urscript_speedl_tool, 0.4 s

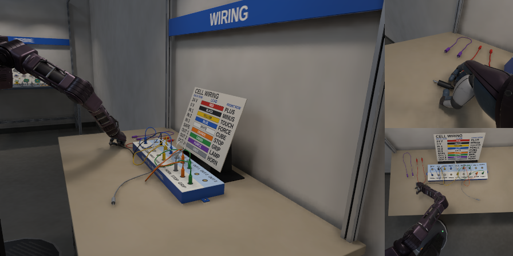R -402 474 1448, -37 86 35, 70 1 71, 12, tips 14 22 90, 14 57 91, 6 37 62, -8 34 55, -18 32 50. Base. Camera 481, 1 25 97, 100 -3 0

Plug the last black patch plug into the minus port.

speedl(in_tool([-0.005, -0.001, 0.019, 0.00, 0.00, 0.00]), a=5)
rq_move(216)
set_thumb([0.000, 0.000, 0.000])
set_index([0.000, 0.000, 0.000])
set_middle([0.000, 0.000, 0.000])
set_ring([0.000, 0.000, 0.000])
set_little([0.000, 0.000, 0.000])
set_base([0.000, 0.000, 0.000])
